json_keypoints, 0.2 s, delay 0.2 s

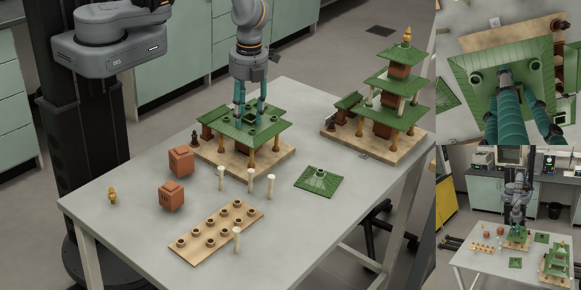R 478 153 137, 0 0 -100, -86 -51 0, 52. Camera 1225 -765 856, -56 60 -57, 73 68 0
{"arm": {"points": [478.3, 152.8, 257.1, 509.4, 171.7, 137.3, 447.5, 135.0, 137.0]}}

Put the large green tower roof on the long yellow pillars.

{"arm": {"points": [477.9, 152.4, 258.1, 506.4, 170.1, 138.3, 449.9, 136.6, 137.9]}}
